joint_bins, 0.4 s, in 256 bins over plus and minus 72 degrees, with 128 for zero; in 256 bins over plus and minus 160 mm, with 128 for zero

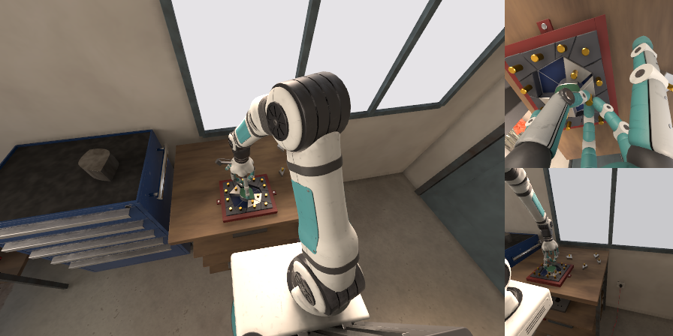R joints -17 26 116 0 38 84, 512 142 85, 0 0 -100, 40 -92 0, 7, tips 0 -10 147, 96 -32 142, 7 10 147, -7 10 146, -89 -29 145. Torso joints 725. Base. Camera 17 177 804, 61 -10 -79, -16 -99 0

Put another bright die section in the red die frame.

128 130 127 127 127 129 0 128 128 128 128 128 128 128 128 128 128 128 128 128 128 128 128 128 128 128
